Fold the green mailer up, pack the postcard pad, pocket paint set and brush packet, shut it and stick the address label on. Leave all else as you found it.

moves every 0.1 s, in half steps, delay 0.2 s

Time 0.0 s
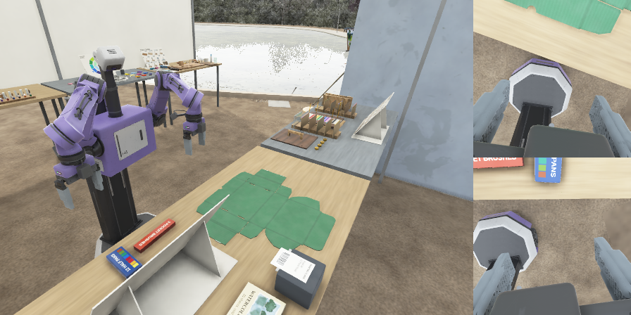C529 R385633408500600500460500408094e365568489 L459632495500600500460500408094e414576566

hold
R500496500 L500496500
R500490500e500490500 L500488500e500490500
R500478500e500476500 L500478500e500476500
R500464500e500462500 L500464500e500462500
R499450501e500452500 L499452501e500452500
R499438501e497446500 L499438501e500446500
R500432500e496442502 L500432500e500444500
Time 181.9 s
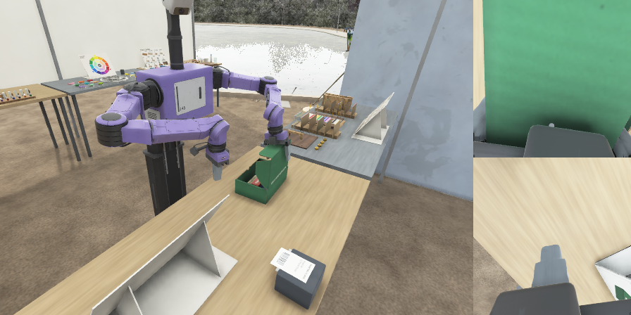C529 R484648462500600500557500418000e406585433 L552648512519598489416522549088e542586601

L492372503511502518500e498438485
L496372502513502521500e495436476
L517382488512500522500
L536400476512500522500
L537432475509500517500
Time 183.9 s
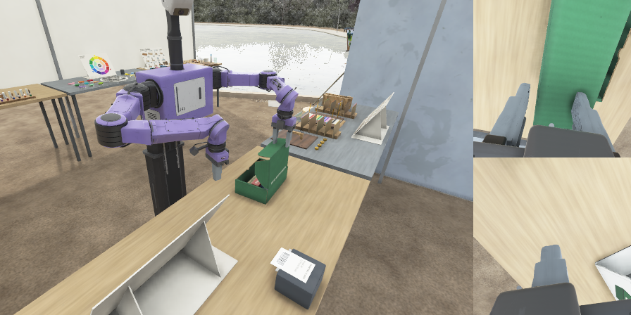C529 R484648462500600500557500418000e405586433 L552633512500600500414500551050e542578595

L450540530500500497500
L449544532497500494500
L447552533492500488500
L447558533488500481500
L452560531482500470500e500528550
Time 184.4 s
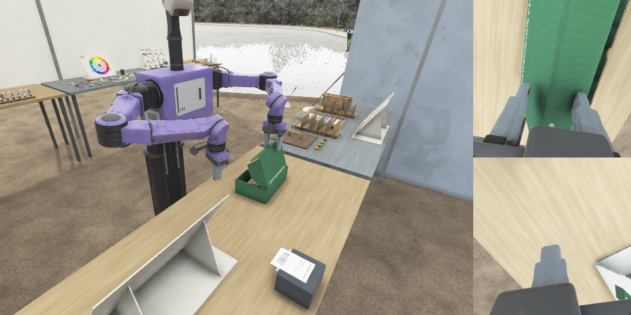C529 R484648462500600500557500418000e405586433 L542641517503600498414503551051e543581602

L456560527479500461500e499532543
L460566525476500458497e497536538
L468560520474500457500e495538528
L472558518475500460500e494540521
L475558515477500463500
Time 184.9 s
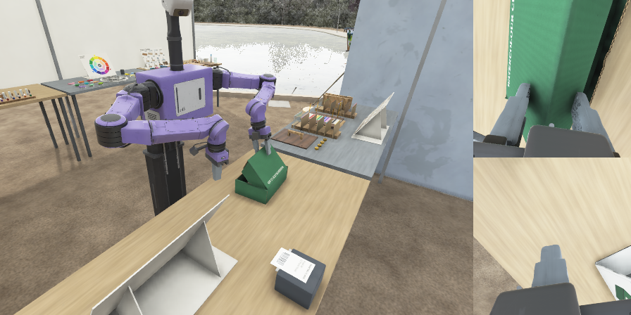C529 R484647462500600500557500418000e405586433 L534652523527595484418532548050e542587611

L479556511482500470500
L483552509487500479500
L490538505
L494522503
hold
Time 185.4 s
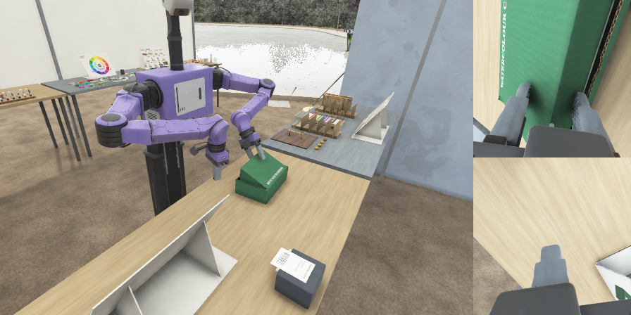C529 R484648462500600500557500418000e406586433 L530662525545585474426552543050e541594612

hold
L500502500500500500496
L500502500500500500509
hold
hold
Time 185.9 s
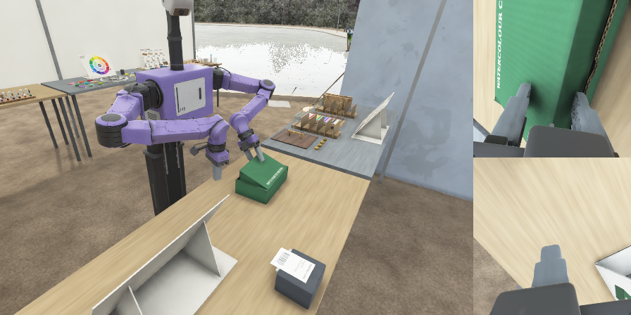C529 R484648462500600500557500418000e406586433 L530663525546585473427553543050e541594612

hold
hold
L499506501508500512512
L496510502515500525500
L492512503520500535500
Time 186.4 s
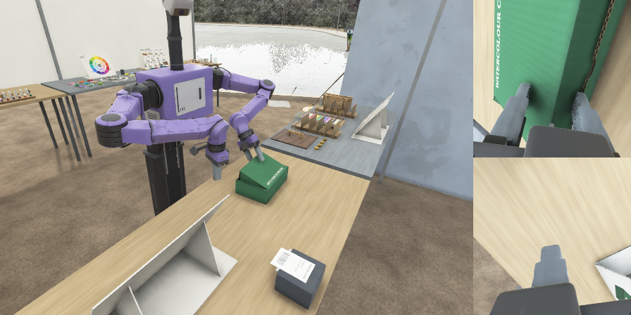C529 R484648462500600500557500418000e405586433 L529663525545586474426552543062e541594612

L492510503523500537500
L492514503524500542500e501496487
L493514502524500542500
L494512500524500542500
L496510502524500542500
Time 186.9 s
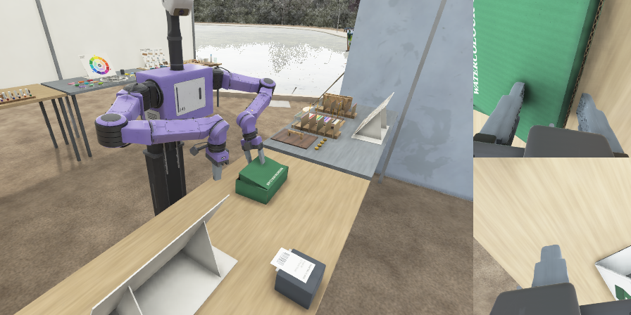C529 R484648462500600500557500418000e406586433 L528666526522597488416525549062e542592610

L496508502524500542500
L496508502523500540500
L497512500517500529500
L497516500e497516486
L500516500
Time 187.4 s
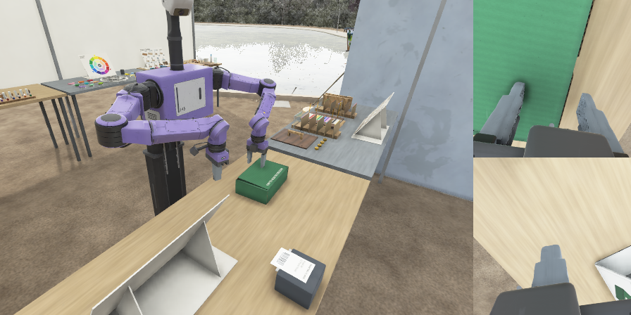C529 R484648461500600500557500418000e405586433 L527668526495600503414494550062e542591605

hold
hold
hold
hold
L500496500501500501470
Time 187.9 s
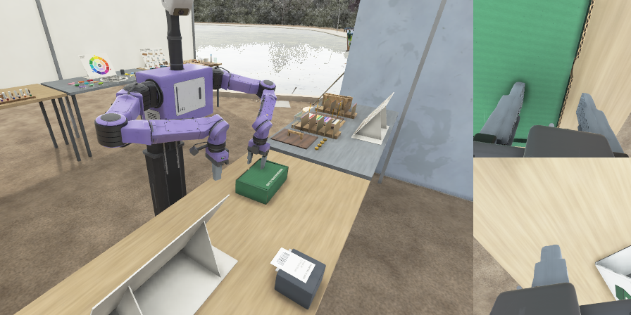C529 R484647462500600500557500418000e406586433 L527669526493600504414492550062e542593604

L500480500
L500452500
L499426501
L499436501
hold
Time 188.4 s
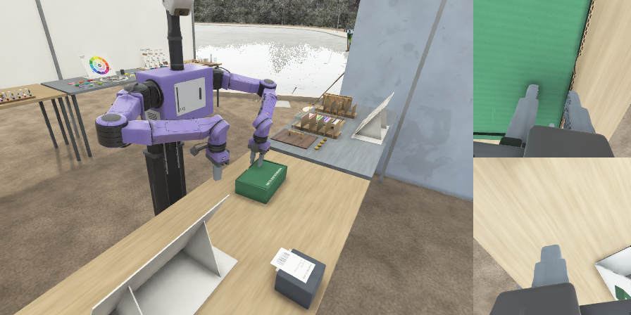C529 R484648461500600500557500418000e405586433 L527663526492600505414491550032e542590605

L500484500500500500500
hold
hold
hold
hold
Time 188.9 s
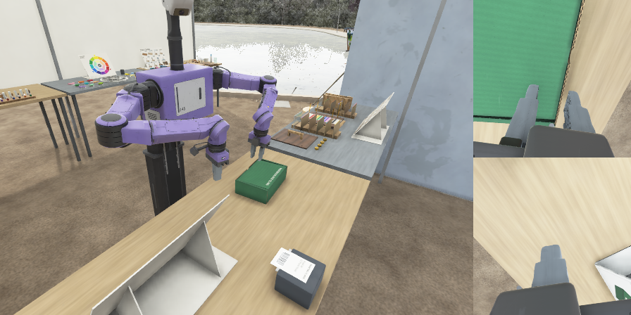C529 R484648461500600500557500418000e405586433 L527658526493600504414491550032e542587605

B502500493
B506500482
B511500468
R498502496 B514499456
L500502494 B518499445
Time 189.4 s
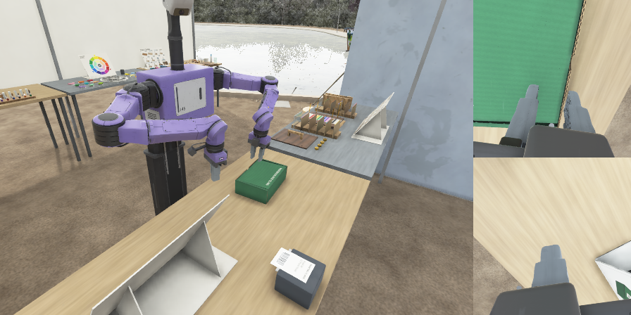C529 R481647458500600500553500415000e401586433 L527658520493600504417492554032e546587598

B521499437
B523499431
R499500499 B524498425
R499500499 L499500499 B525498423
B524498425
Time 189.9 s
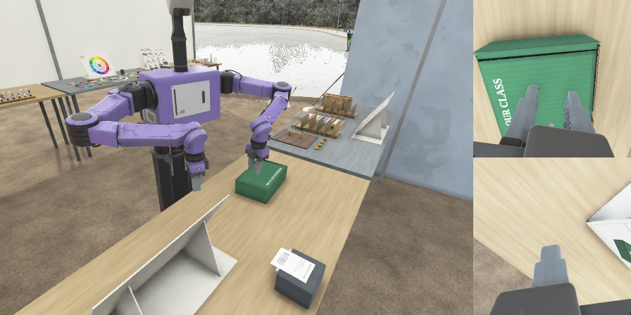C529 R461648439500600500531500405000e378586434 L521658488494600506432491573032e558587559

B523498429
B522498433
B520499441
B517499450
B513499461
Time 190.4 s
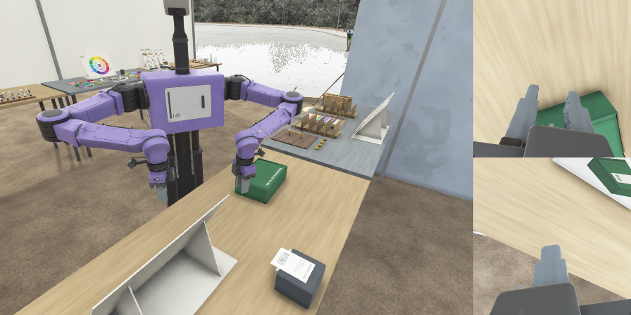C529 R436648424500600500506500400000e354586442 L506658456496600508453491588032e561587515

L502500504 B509499472
R503498503 Le503510506 B504500486
L503498506
hold
hold
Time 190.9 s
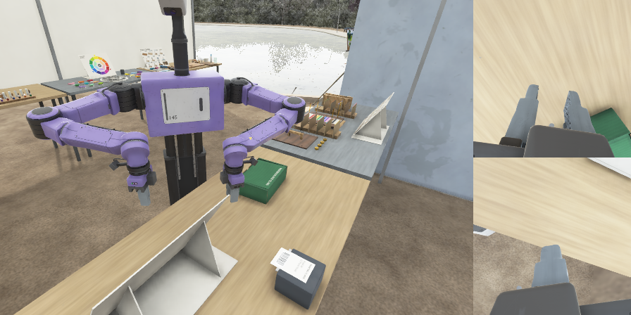C529 R427648421500600500497500400000e347585445 L500658447497600508461491592032e559588501

L501500499
hold
hold
hold
L503500497499500499500
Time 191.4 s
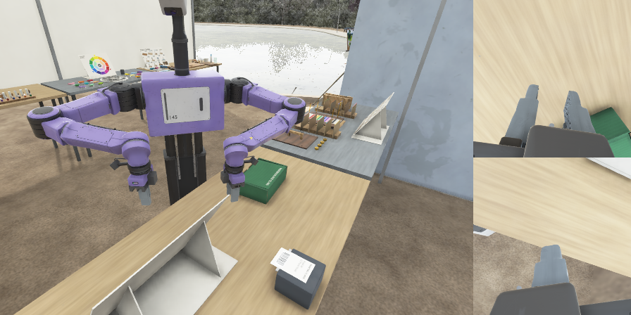C529 R427648421500600500497500400000e347585445 L500658447497600508461491592032e560588502

L516504474486494495500
L531506447474490490500
L544510426464484486500e503508506
L551510416458484483500e503510506
L555512415457482482500e500514503
